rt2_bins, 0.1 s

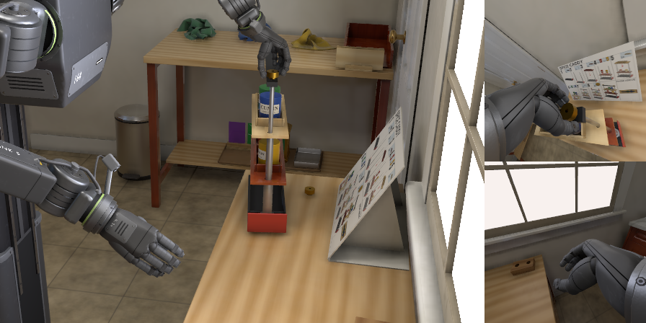R 371 -330 302, 46 54 -71, 76 -64 0, 24, tips 13 21 104, 18 58 106, 3 58 105, -11 58 103, -23 60 91. L 455 309 423, 0 0 -100, -77 -64 0, 38, tips 12 -14 104, 18 -65 105, 3 -64 105, -11 -64 102, -23 -66 92. Base. Camera 633 -1278 889, -14 91 -40, 99 16 2

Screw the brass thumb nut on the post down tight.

0 128 128 128 128 128 128 179 128 128 128 128 128 128 128 128 128 128 128 128 128 128 128 128 128 128 128 128 128 138 128 127 128 128 128 128 128 128 128 128 129 128 128 128 128 128 128 128
